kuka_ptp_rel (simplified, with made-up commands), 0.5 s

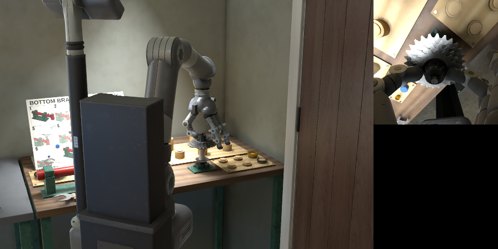R joints -4 14 -1 97 -23 81 81, 575 25 123, 0 0 -100, -19 -98 0, 39, tips 0 -33 158, 30 96 176, 0 29 160, -30 95 176. Torso joints 562. Base. Camera -1137 -600 683, 89 36 -26, 37 -93 -1

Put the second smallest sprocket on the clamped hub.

PTP_REL {A1 -0.01, A2 -0.09, A3 -0.01, A4 -0.17, A5 -0.11, A6 0.29, A7 -0.10}
GRIP(46.4)
SET_index({index_x 0.0, index_y 26.8, index_z -18.0})
SET_middle({middle_x 0.0, middle_y 2.6, middle_z -0.1})
SET_ring({ring_x 0.0, ring_y 28.6, ring_z -18.9})
